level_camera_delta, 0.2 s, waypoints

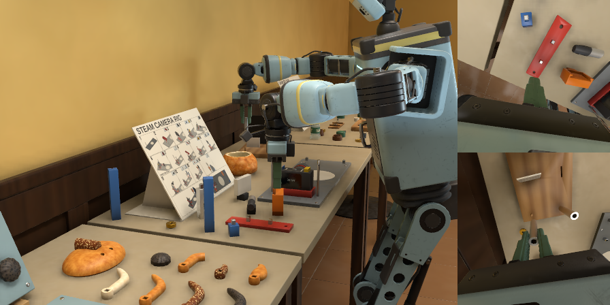R 68 368 2215, -1 100 0, 98 1 -20, 17. L 122 395 1350, 0 100 1, 12 -1 99, 0. Base. Camera 1376, 0 22 97, 100 2 0

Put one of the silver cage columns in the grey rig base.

R507475410500473500483 L500499500 B500500500
